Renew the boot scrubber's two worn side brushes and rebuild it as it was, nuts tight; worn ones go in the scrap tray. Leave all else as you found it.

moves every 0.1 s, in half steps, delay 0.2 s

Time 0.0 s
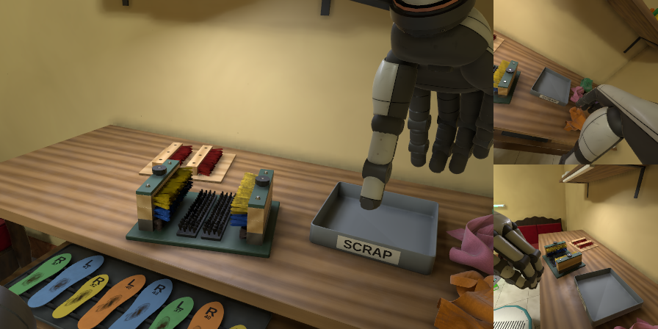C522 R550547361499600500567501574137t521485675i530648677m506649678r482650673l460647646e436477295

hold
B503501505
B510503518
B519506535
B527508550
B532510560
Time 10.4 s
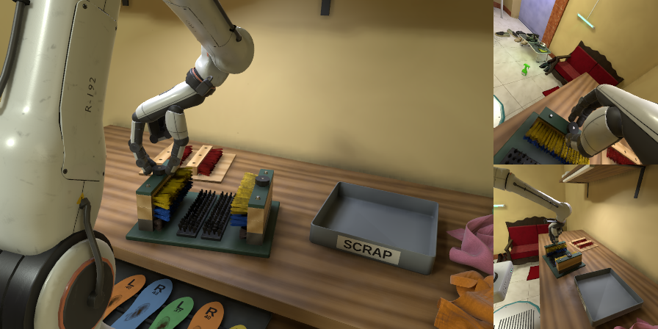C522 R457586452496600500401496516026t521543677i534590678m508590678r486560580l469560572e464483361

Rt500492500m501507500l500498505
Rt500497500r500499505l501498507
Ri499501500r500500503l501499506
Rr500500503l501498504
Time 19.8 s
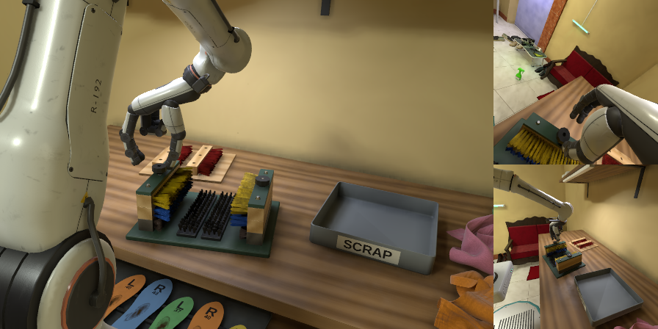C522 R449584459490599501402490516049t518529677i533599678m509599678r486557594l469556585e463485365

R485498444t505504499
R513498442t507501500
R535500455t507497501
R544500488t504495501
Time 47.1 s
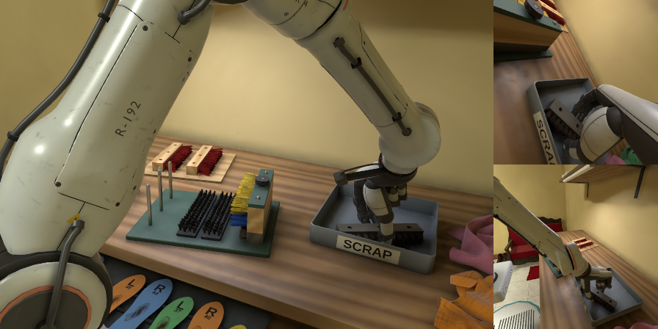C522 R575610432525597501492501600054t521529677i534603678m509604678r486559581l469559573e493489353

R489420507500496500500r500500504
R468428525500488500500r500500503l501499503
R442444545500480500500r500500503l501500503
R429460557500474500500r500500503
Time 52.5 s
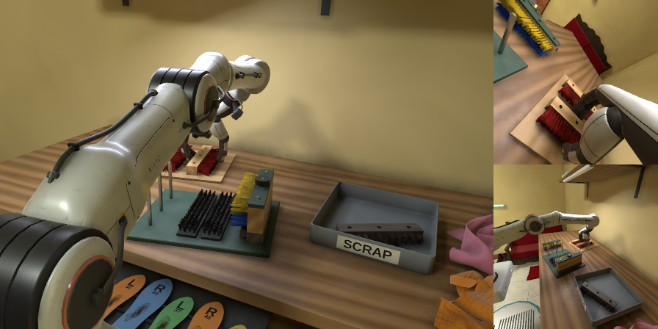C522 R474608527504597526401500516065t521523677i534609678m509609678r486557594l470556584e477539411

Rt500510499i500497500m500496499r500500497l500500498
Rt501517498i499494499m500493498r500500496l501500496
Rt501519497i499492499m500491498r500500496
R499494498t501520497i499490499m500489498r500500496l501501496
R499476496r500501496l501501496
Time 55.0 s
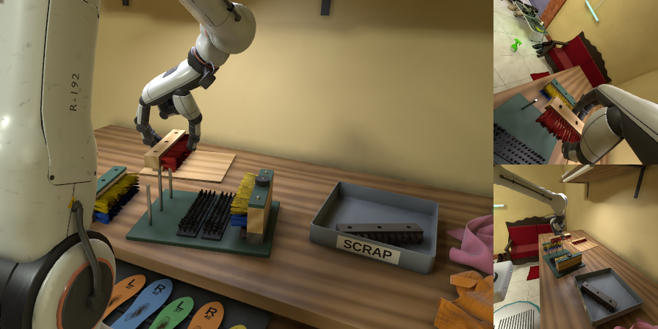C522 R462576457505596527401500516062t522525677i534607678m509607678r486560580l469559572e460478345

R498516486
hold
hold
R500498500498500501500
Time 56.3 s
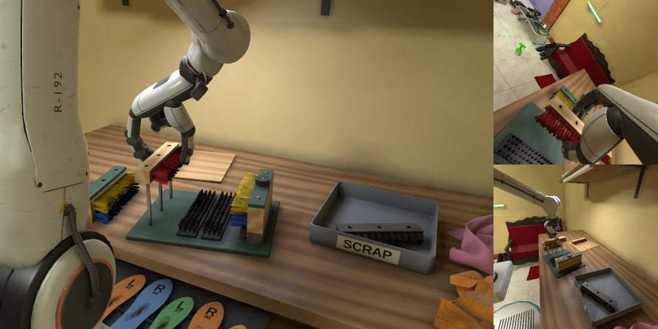C522 R460579451505597525401501516062t522525677i534607678m509607678r486560580l469559572e459477344

R499504498
R499506498
R501508498
R501508498
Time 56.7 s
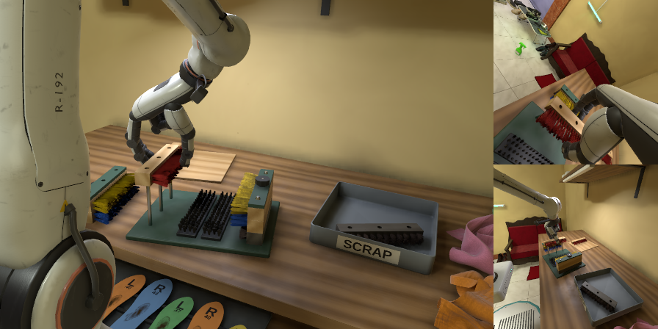C522 R460581451505597525401501516062t522525677i534607678m509607678r486560580l469559572e459478344

R501508498
R499510498
R499508498
hold
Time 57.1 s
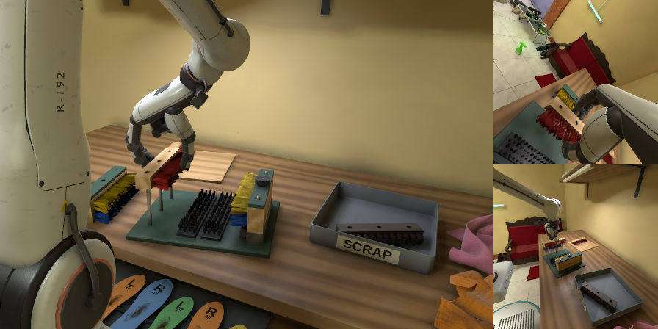C522 R460583451505597525401501516062t522525677i534607678m509607678r486560580l469559572e460478345

hold
hold
R501512498
R501528498
R502534499
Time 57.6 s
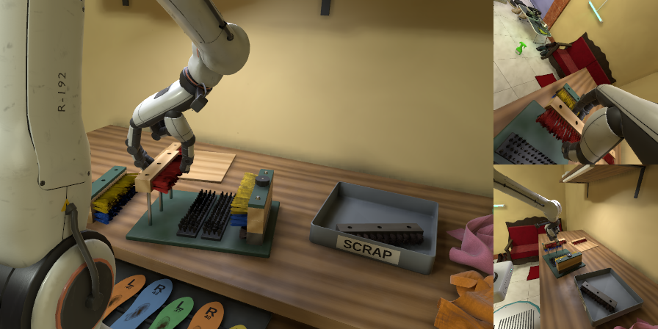C522 R460584451505597525401501516062t522525677i534607678m509607678r486560580l469559572e460478346

R499534498
R501534498
R499534498
R501534498
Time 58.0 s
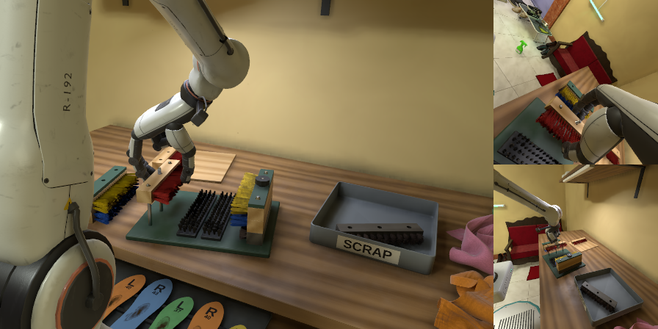C522 R460592451505597525401501516062t522525677i534607678m509607678r486560580l469559572e461479349

R501534498
R501534498
R499532498
R499524498
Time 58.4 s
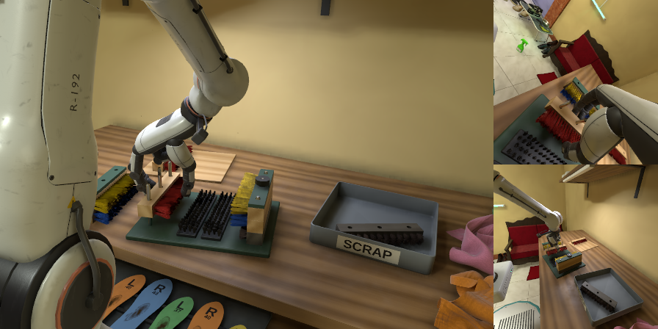C522 R460600451505597525401501516062t521525677i534607678m509607678r486560580l469559572e462480354

R499516498
R501508498
R501500498
Rt502519497i499490498m499489497r500502499
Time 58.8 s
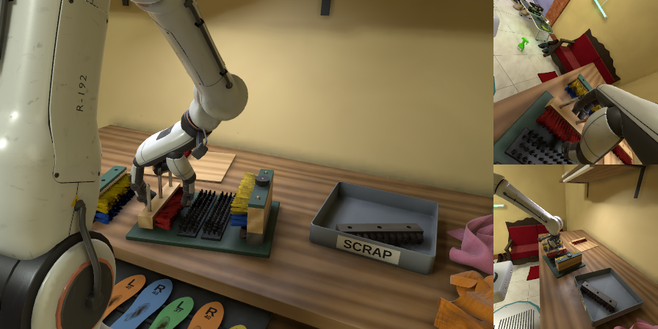C522 R460606451505597525401501516062t521525677i534607678m509607678r486560580l469559572e463481356

hold
Rt502514498i499492499m499492498r500501500
R499498498t501505500i500497500m500497500r500499500
R498496499t500499500i500501500m501501500
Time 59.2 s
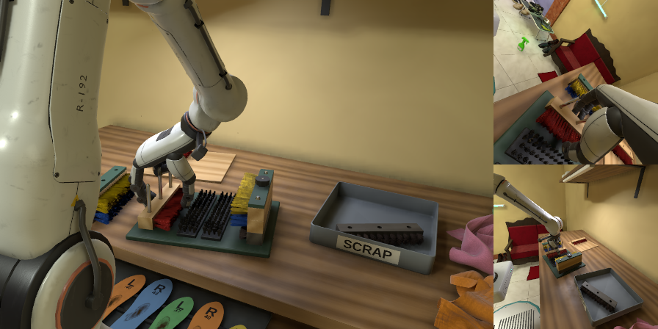C522 R460606451505597525401501516062t521525677i534607678m509607678r486561579l469559572e463481356

Rt500499500i500501500m501501500
Rt500499500i500502500m500502500
Rt500498500i500503500m500503500
R501496498t500494500i500506500m500506500r500499502l500499502
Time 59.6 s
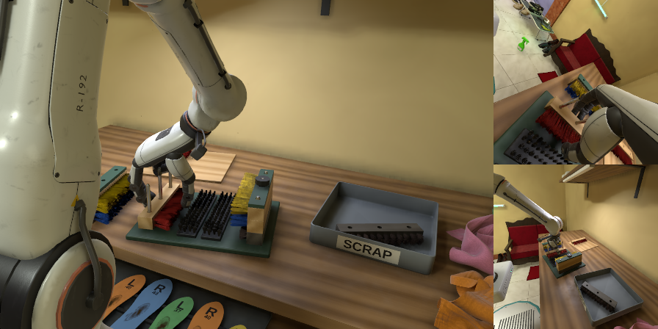C522 R460605451505597525401501516065t522523677i534609678m510609679r486560579l469559572e463481355

R501476498r500496504
R501452498t500494500i500503500m500503499r500498509l501497507
R499430498t500498500r500499506l501498504
R499416498t500501500r500500504l502497505
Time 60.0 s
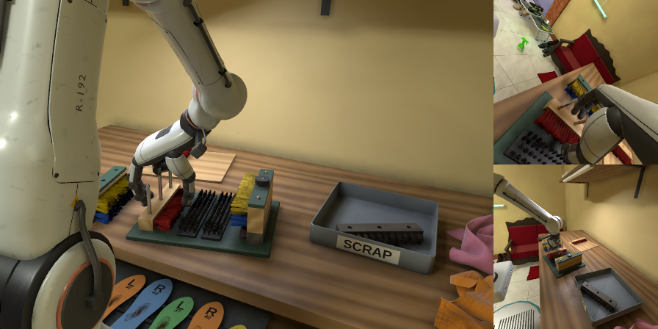C522 R460602451505597525401501516075t521518677i534614678m510615679r486557582l468558574e462480353

R499408498r500500503l501498504
R496412499
R475422507r500500503l500500503
R448440516r500500503
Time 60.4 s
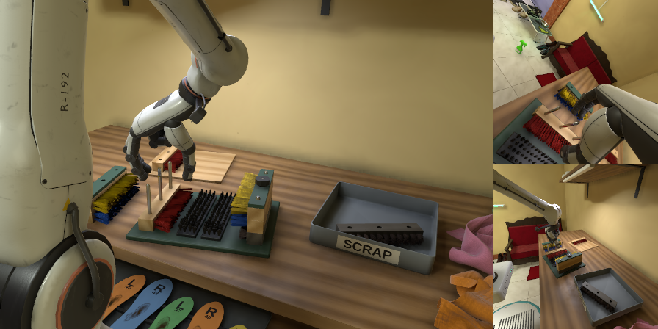C522 R460584451505597525401501516076t521518677i534614678m509615678r486557589l470554581e459478344

R420466526501500502500r500500503l500501502
R405490530
R398504530
R400512529
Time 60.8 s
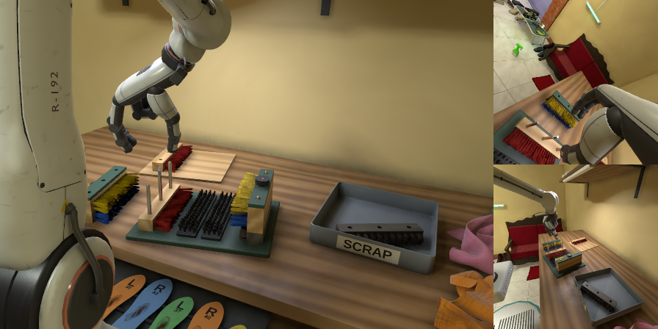C522 R447573455505597525401501516075t521518677i534614678m509615678r486557593l470555584e456477343

R420540524
R445564517
R473566507
R494552500
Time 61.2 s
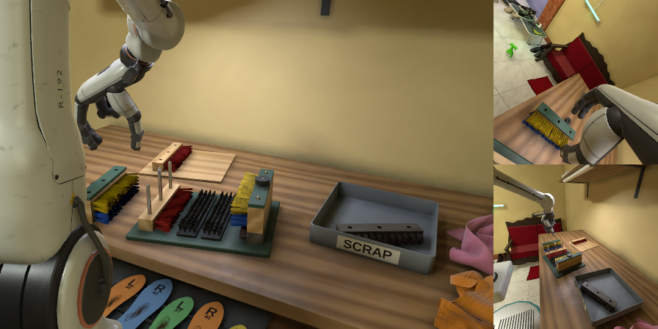C522 R427580461506597524401502516075t521518677i534615678m509615678r486557593l469555584e454479350

R501530496
hold
hold
hold
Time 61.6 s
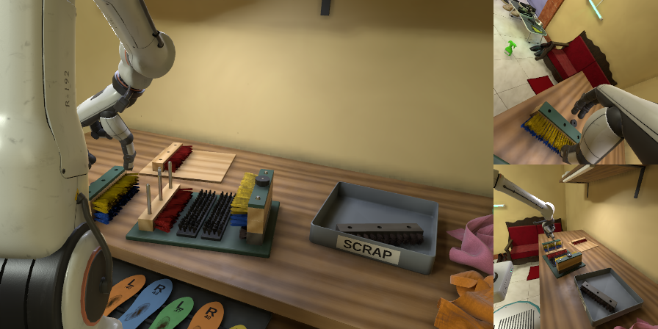C522 R425589462505597525401501516075t521518677i534615678m509615678r486557593l469555584e454479353

R502520499t500495500i500505500m499505500
R502542499
R501556498501498502500m500504500
R499556498
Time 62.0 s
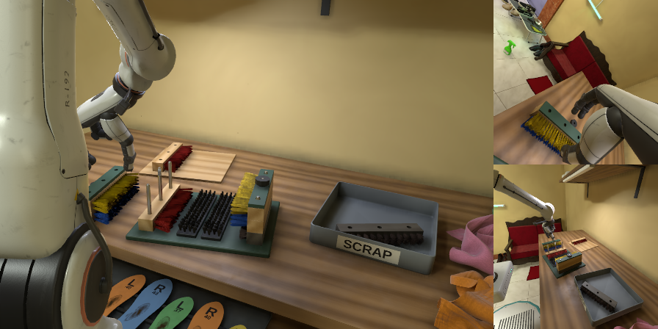C522 R425592462505597525401500516080t521516677i534617678m509617678r486557593l469555584e454480355

R501558498
R501552498
R501542498
R501530498
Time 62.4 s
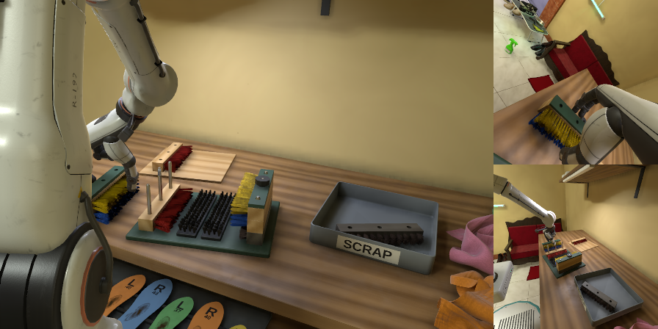C522 R425605462504597525401500515085t521514677i534619678m509620678r486557593l469555584e454482362

R501514498
hold
hold
hold
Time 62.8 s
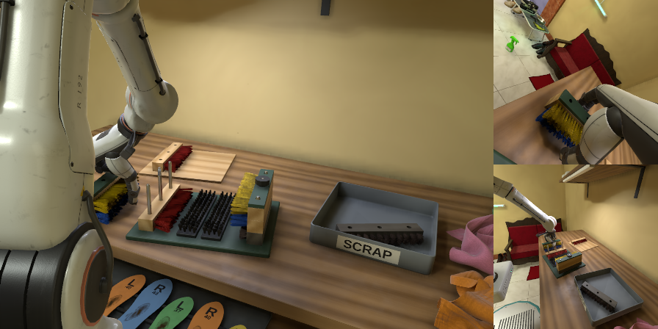C522 R425611462504597525401500515085t521514677i534619678m509620678r486557593l469555584e455483364

Rt500506500i500495500m500495500
hold
Ri500495500m500495500
Rt500504500i500495500m500495500
Rt500504500i500495500m500495500
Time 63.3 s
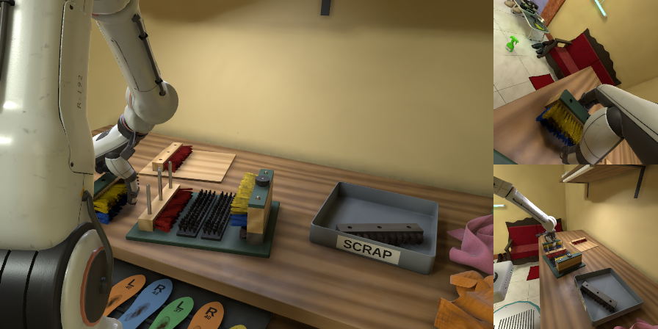C522 R425611462504597526401500515076t521519677i534615678m509615678r486557593l469555584e455483364

Ri500495500m500495500
Rt500504500i500495500m500495500
Rt500504500i500495500m500495500
Rt500500499i500499500m499500500
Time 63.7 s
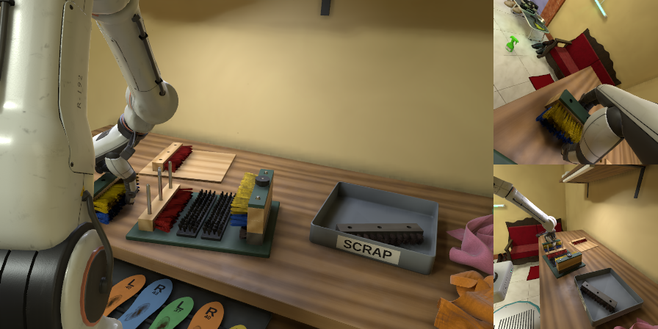C522 R425611462504597526401500515066t522522677i534609678m509609678r486557593l469555584e455483364

Rt500509499i499496499m500497499r500500499l501500499
R501498498t501519497i499491498m500492498r500500496l501501496
Rt502526496i499488498m500488497
R501488498i499488498r500500496l501501496
R499472498t502525496i499486498m499487497r500500496l501501497
R501450498r500500496l501501497
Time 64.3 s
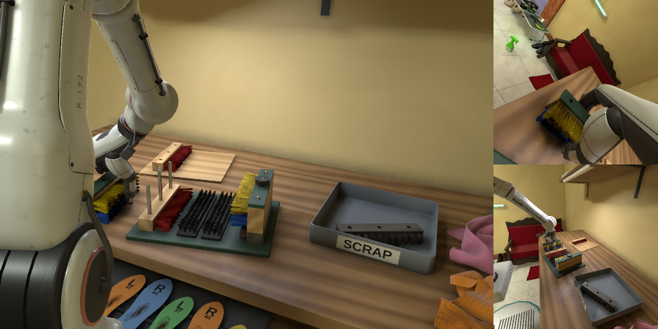C522 R425611462504597525401500515062t522525676i534607678m509607678r486557590l470556580e455483364

R503432495r500501496l500501497
R507416496t501526495m500488497r500501496l500501497
R511408495
R519404493r499501496l500501497
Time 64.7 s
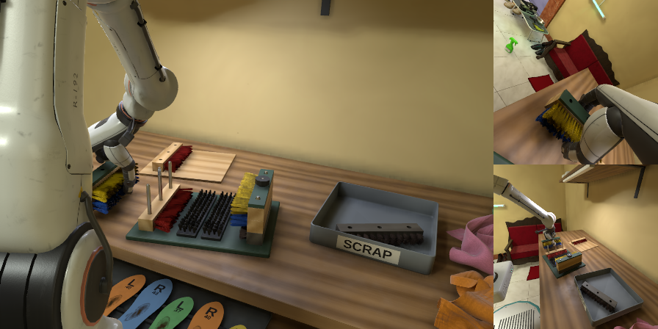C522 R425599462503597526401499515061t522524677i534607678m509607678r486558585l470557576e455480356

R532406489
R552426484
R574456476r500502498l500501499
R590480473
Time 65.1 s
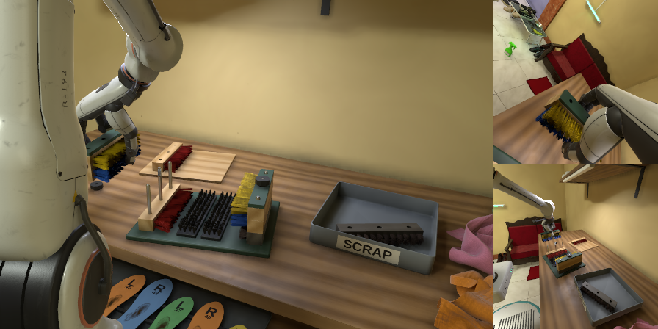C522 R429582461503596526401499515061t521524677i534607678m509607678r486558581l469559573e455478349

R596494472
R590500471
R578502474
R559506482
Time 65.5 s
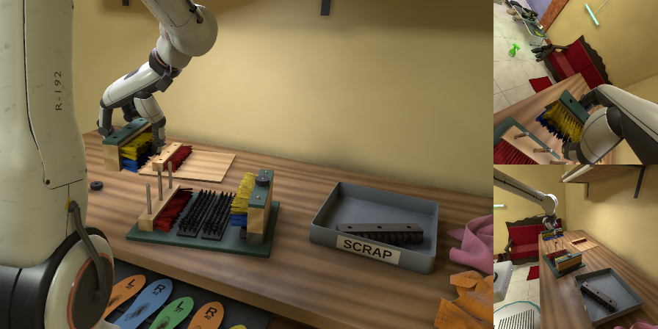C522 R449576455503596526401499515061t521524677i534607678m509607678r486560580l469560572e458477343

R538514487
R521514492
R507506496499502498500
hold
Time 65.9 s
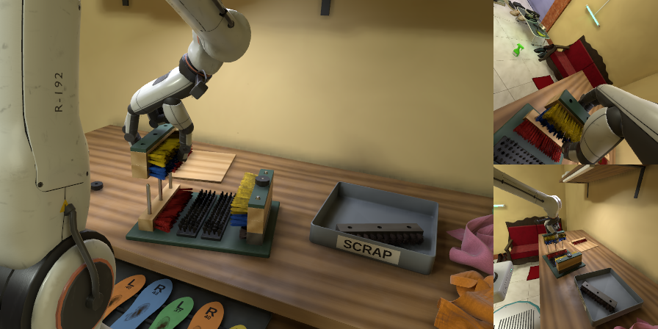C522 R460579451503597526401499515061t521524677i534607678m509607678r486560580l469560572e459478344

hold
hold
R499498498498500501500
R499502498
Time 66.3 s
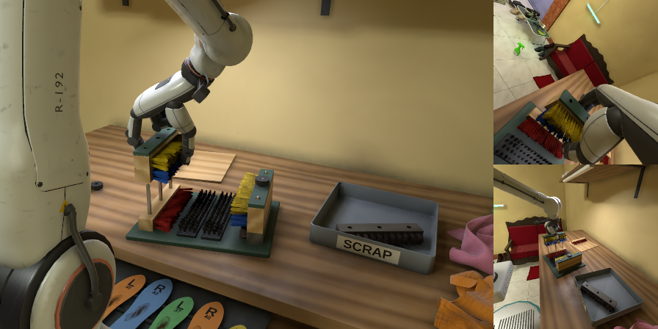C522 R460579451504597526401499516061t521524677i534607678m509607678r486560580l469560572e459478344

hold
R501502498
R501502498
R501502498
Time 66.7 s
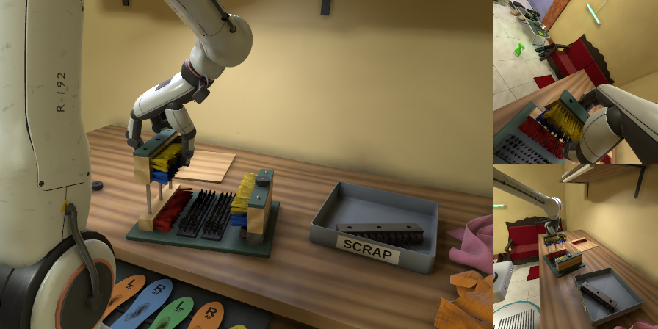C522 R460580451504597525401499516061t521524677i534607678m509607678r486560580l469560572e460478345

R499502498
R499502498
R499504498
R501506498
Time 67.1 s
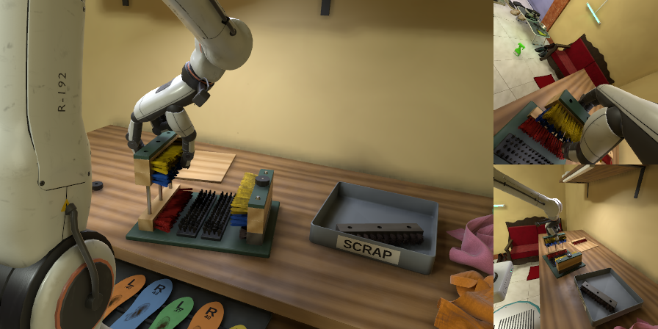C522 R460582451503597525401499516061t521524677i534607678m509607678r486560580l469560572e460478345

R501508498
R501508498
R501508496
R499506496
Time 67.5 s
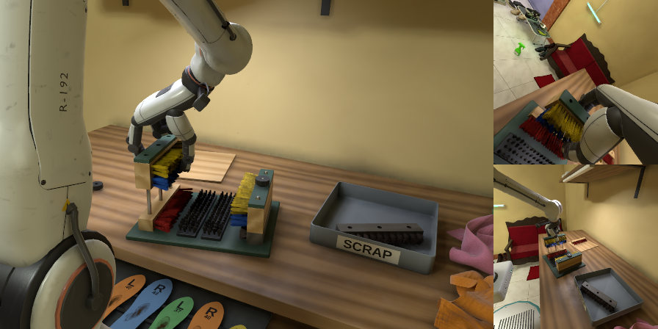C522 R460584452504597525401499516061t521524677i534607678m509607678r486560580l469560572e460478346

R499500498
hold
hold
hold
R501508498
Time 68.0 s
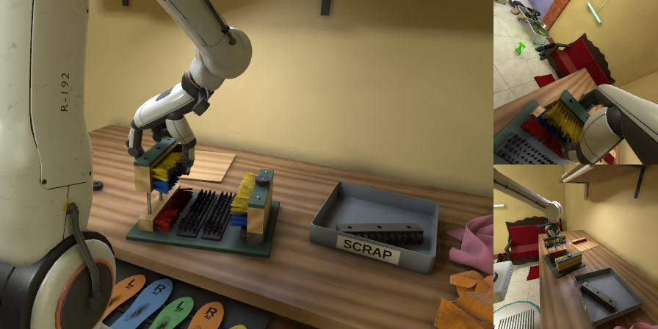C522 R460585451503597525401499516061t521524677i534607678m509607678r486560580l469560572e460478347

R501518498
R501522498
R501522498
R499522498
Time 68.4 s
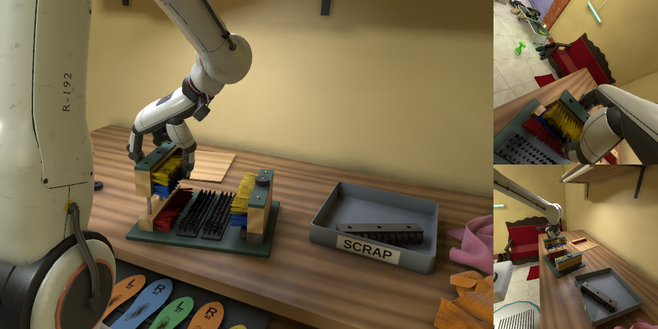C522 R460589451503597525401499516061t521524677i534607678m509607678r486560580l469560572e461479348

R499522498
R499522496
R501522496
R501520498
